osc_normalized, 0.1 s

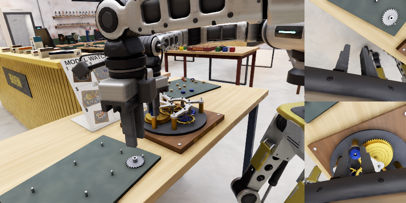R 513 -14 96, 0 0 -100, 61 -79 0, 20. L 548 265 167, 0 0 -100, -40 -92 0, 22. Base. Camera 506 600 363, 1 -93 -36, -100 1 -7

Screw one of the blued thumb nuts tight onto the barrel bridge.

[0.000, 0.000, 0.000, -0.007, 0.003, -0.330, 1.00, 0.000, 0.000, 0.000, 0.000, 0.000, 0.000, 0.60, 0.000, 0.000, 0.000]
